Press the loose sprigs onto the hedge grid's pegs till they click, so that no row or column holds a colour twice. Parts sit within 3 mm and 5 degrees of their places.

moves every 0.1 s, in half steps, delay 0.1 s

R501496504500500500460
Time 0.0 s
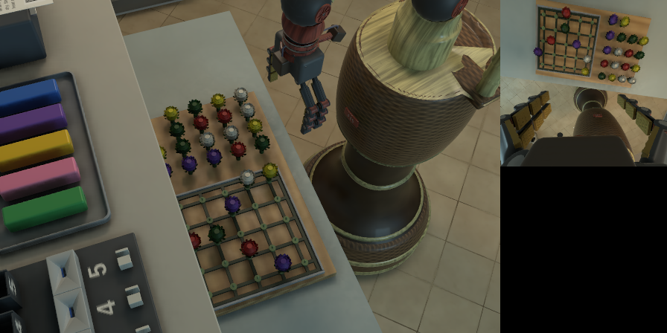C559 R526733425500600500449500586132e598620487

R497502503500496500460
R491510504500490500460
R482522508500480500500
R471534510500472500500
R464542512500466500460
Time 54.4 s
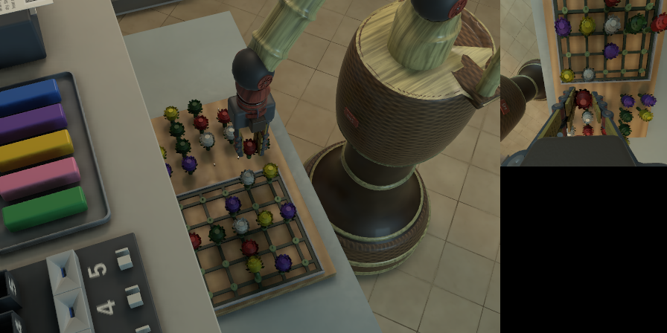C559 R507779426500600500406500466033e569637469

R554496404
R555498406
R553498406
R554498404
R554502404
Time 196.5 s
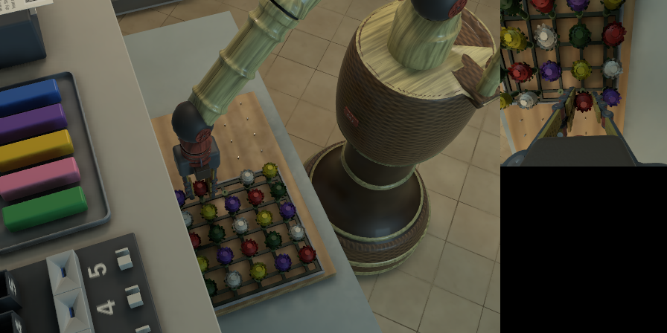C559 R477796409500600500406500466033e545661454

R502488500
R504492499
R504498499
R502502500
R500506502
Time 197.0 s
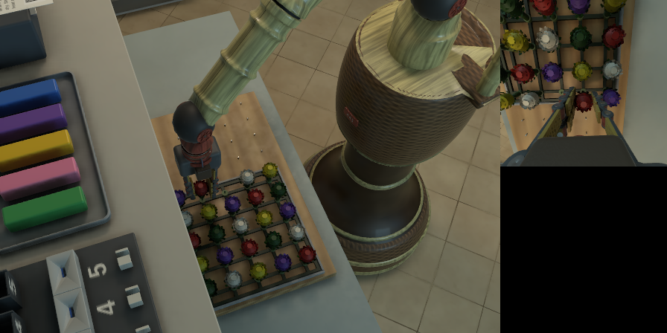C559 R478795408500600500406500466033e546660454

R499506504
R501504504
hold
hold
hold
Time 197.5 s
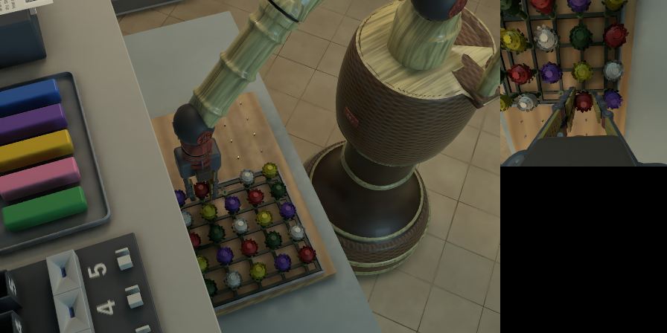C559 R478797408500600500406500466033e545661454

R500508502
R500518502
R501520502
hold
R499502504
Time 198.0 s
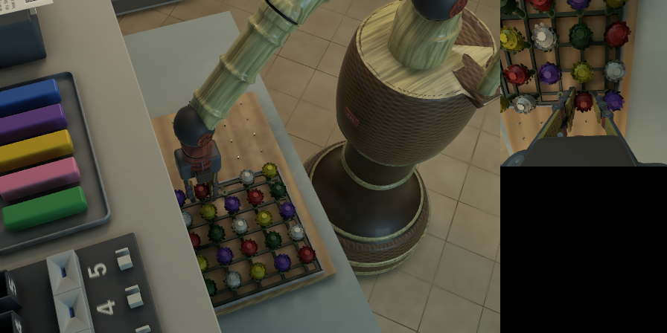C559 R477799408500600500406500466033e545662453

R500490502
R500488502
hold
hold
hold
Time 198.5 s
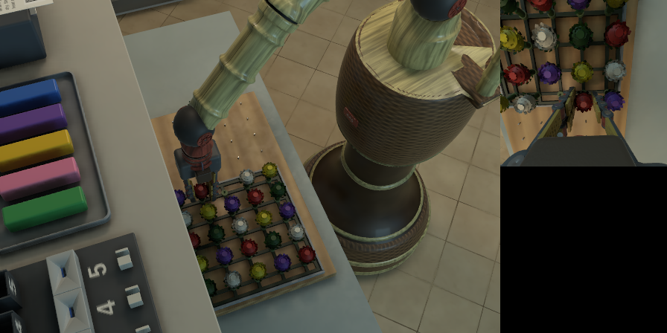C559 R477798408500600500406500466033e545662453

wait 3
R499494504500500500510
R499494504500500500509
hold
hold
R501496502
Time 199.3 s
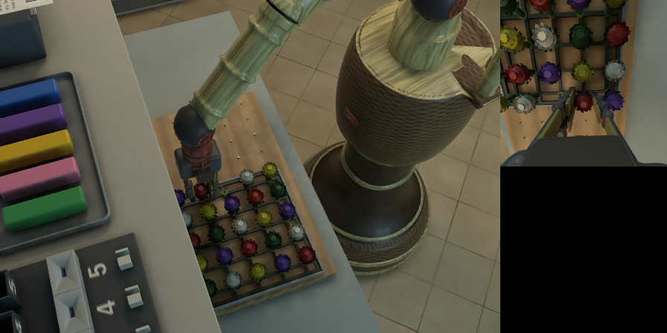C559 R477798408500600500406500466035e545661453

hold
R503496503
R501484502
R501468504
R501444504
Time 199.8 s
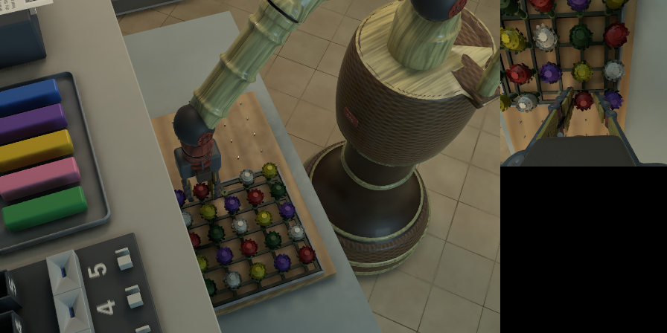C559 R477797408500600500406500466042e546661454

R501430515
R494442550
R491466588
R488484610
R488490612
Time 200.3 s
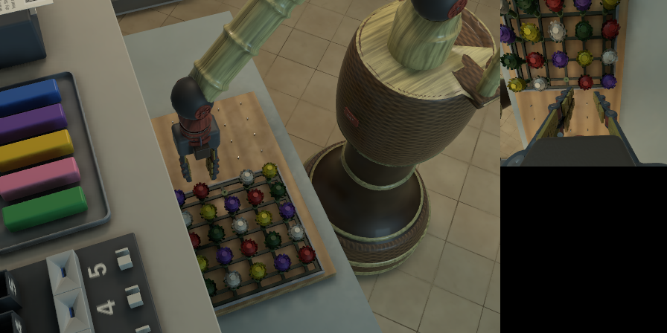C559 R477785415500600500406500466042e549652461

R490496613
R490496611
R490496613
R490498613
R491506613
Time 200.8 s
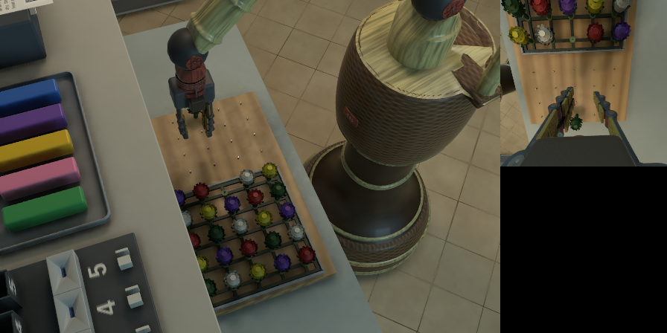C559 R473783447500600499406500466042e550647476

R491510607
R493518591
R494524568
R497526536
R500520510
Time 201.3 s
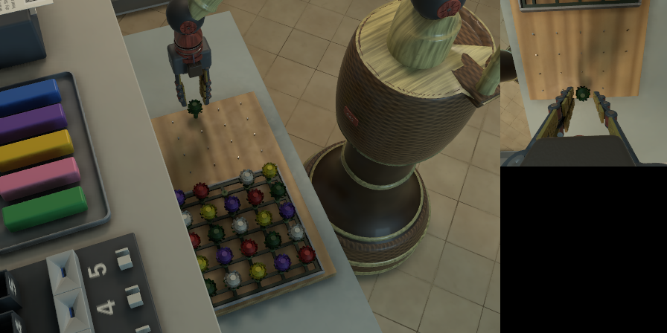C559 R471786470500600499406500466042e547647487

R502510499
hold
hold
hold
hold
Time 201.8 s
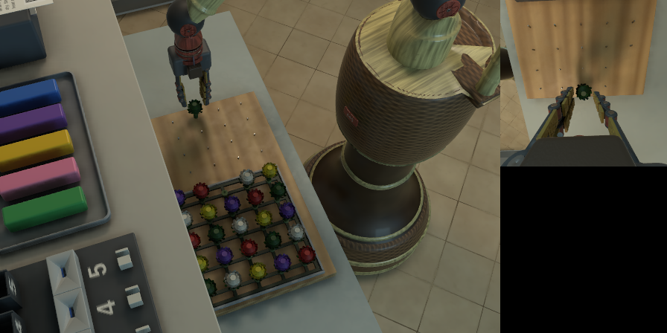C559 R471791473500600500406500466042e545649487

hold
R500496498
R503496497
hold
hold
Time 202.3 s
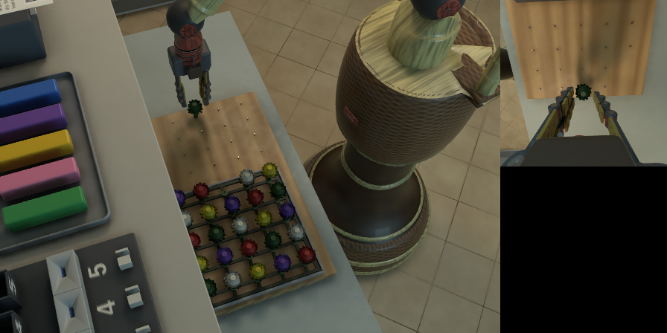C559 R471791473500600500406500466042e545649487

hold
R502508500500500500505
R502520500
R502532500
R502534500
R502530499
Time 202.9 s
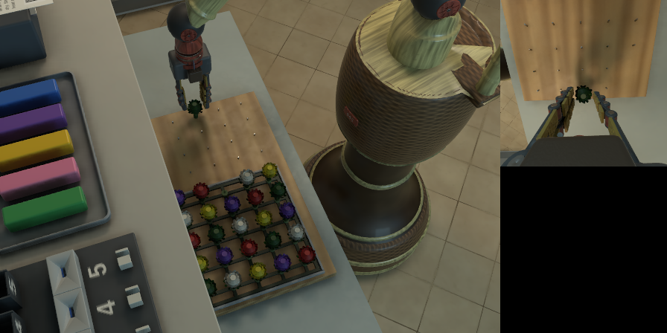C559 R471794473500600500406500466042e543651487

R504522499
R504512501
hold
R502496500
hold
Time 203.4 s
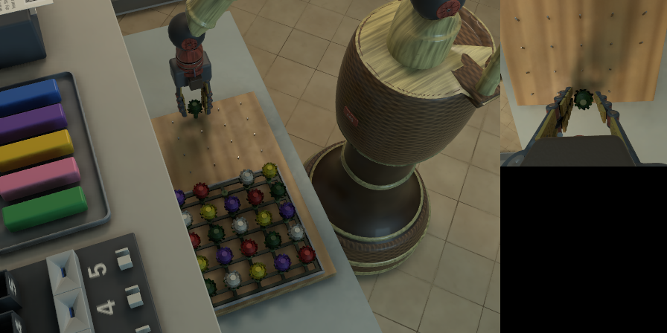C559 R471801473500600500406500466047e541654486

R502496499500500500478
hold
hold
hold
hold
hold
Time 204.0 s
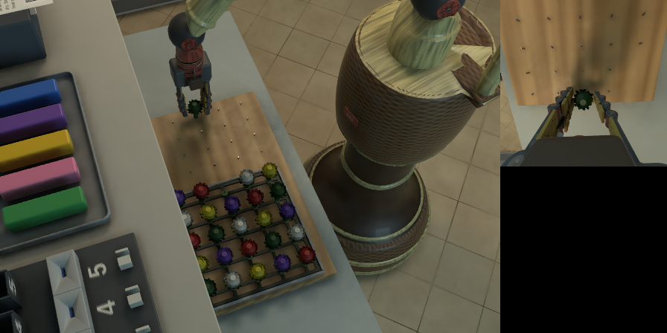C559 R471801473500600500406500466043e541654486

hold
hold
hold
hold
R502494500
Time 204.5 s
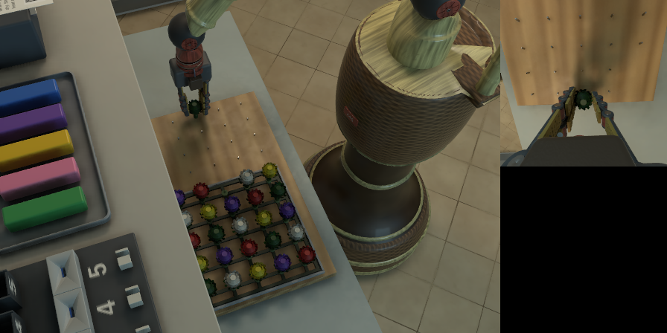C559 R471801473500600500406500466033e541654486

R502484500
R505470497
R511458478
R519454453
R525462430
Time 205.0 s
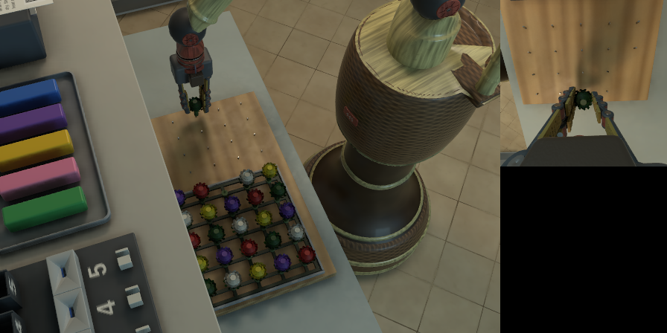C559 R471796471500600500406500466033e544651486

R530474419
R533486413
R531490413
R531494413
R531496415
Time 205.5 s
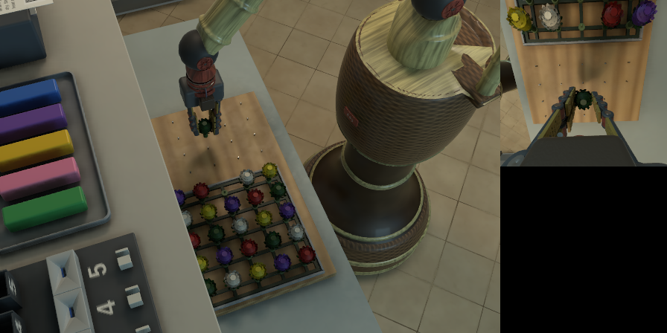C559 R479790448500600501406500466033e550648476

R533496415
R533496415
R531498415
R531500415
R529502423
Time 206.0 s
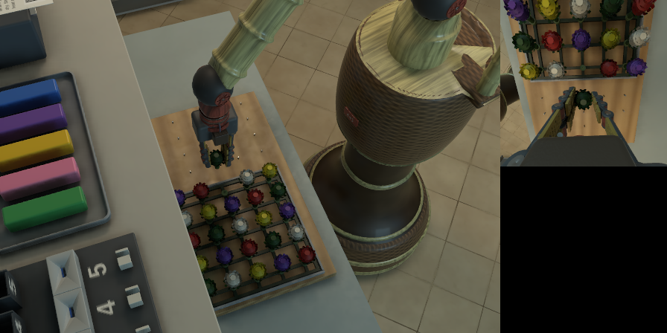C559 R487790425500600501406500466033e553649465

R524504434
R515508462
R506514491
R501508504
hold
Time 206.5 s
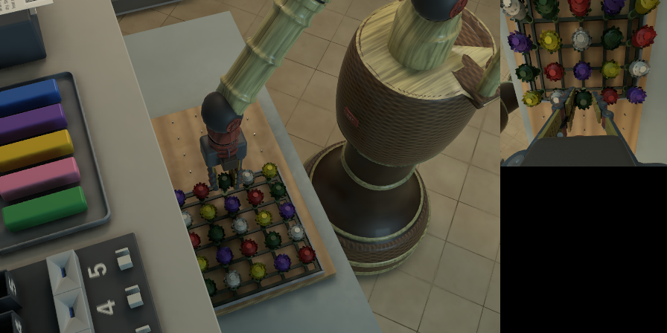C559 R491793413500600501406500466033e554652457

R501496502
hold
hold
hold
R499496504
R499496506
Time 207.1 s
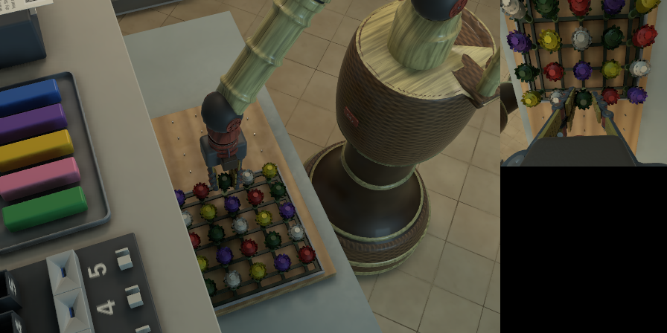C559 R491793413500600500406500466033e554652457

hold
hold
hold
R501502502
R501506502
R501510502
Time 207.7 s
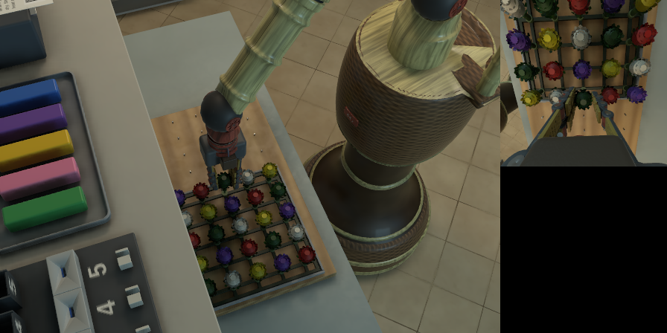C559 R491793413500600500406500466033e554652457

R500510502
R501506502
hold
hold
hold
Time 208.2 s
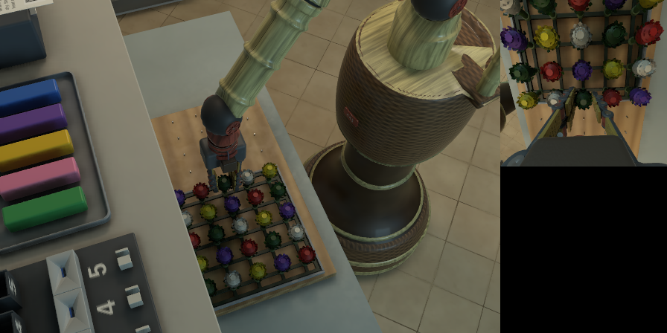C559 R491796413500600500406500466033e553654457

R501508502
R501518502
R501520502
hold
R500502502
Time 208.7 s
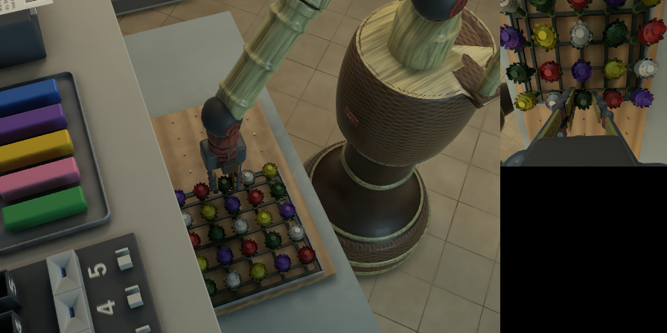C559 R491797413500600500406500466033e552655456

R500492502
R500490502
hold
R501490502
hold
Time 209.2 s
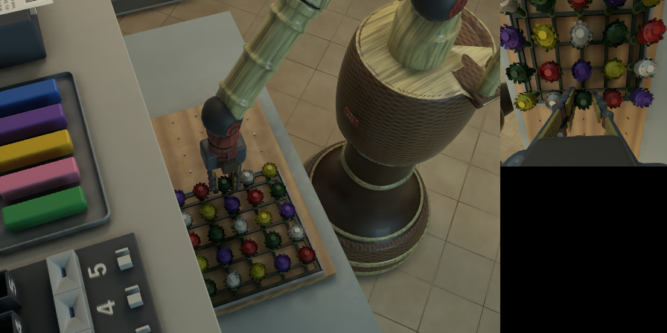C559 R491797413500600500406500466033e553654457

hold
hold
hold
R501496504498500500510
R501496504498500500509
hold
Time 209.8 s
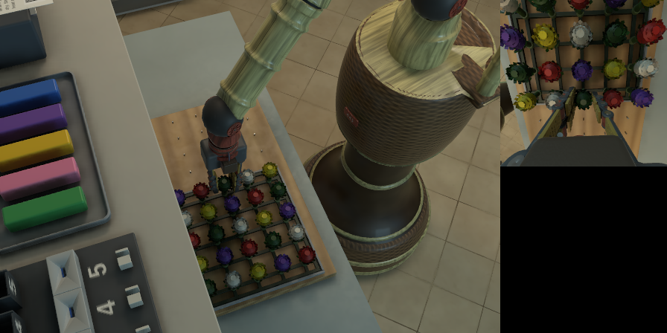C559 R491797413499600500406500466033e553654457

hold
hold
hold
R501498502
hold
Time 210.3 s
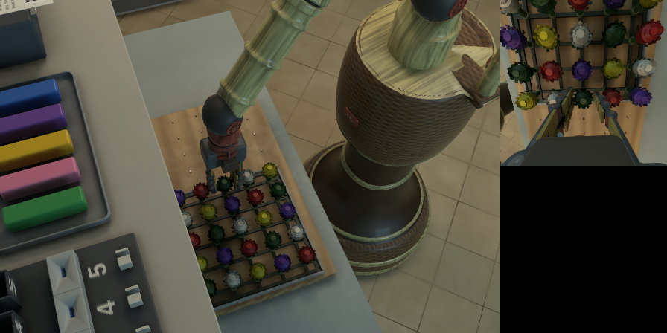C559 R491797413500600500406500466042e553654457

R501490502
R501476502
R501456502
R501434504
R497418514
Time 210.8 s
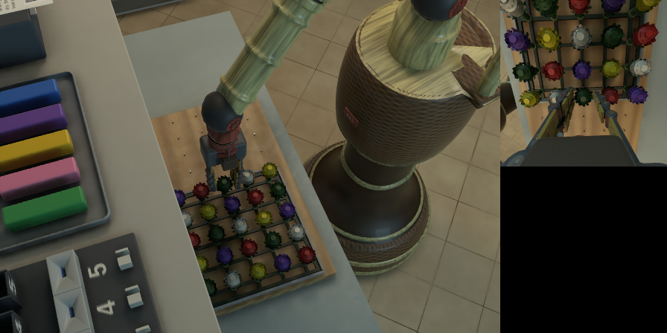C559 R491793413500600500406500466042e555652458

R490410533
R481414553
R475424570
R473438580
R469444585
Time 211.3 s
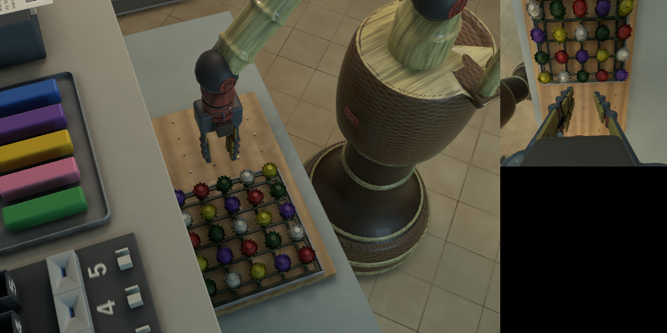C559 R488773421499600499406499466042e561641468

R471452586
R473460580
R480472565
R485480546
R491486529
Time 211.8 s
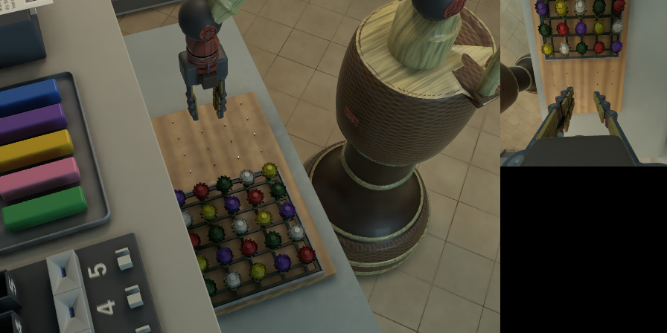C559 R480761443500600499406500466042e563636479

hold
hold
hold
hold
hold
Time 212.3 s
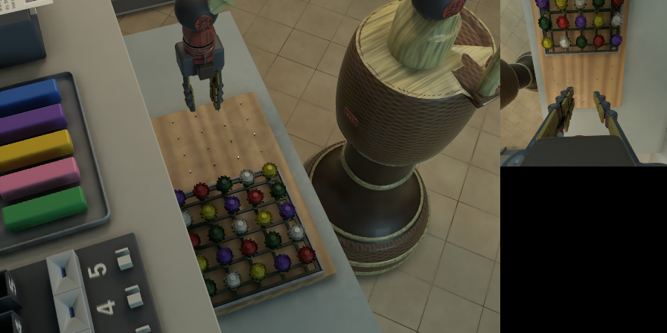C559 R479759446500600500406500466042e563635480

R504498501
hold
hold
hold
hold
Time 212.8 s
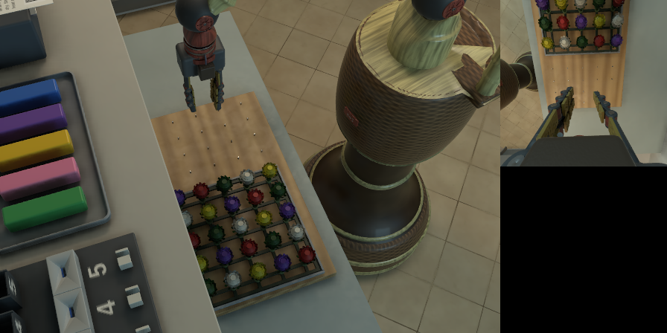C559 R479759446500600500406500466042e563635480

hold
hold
hold
hold
hold
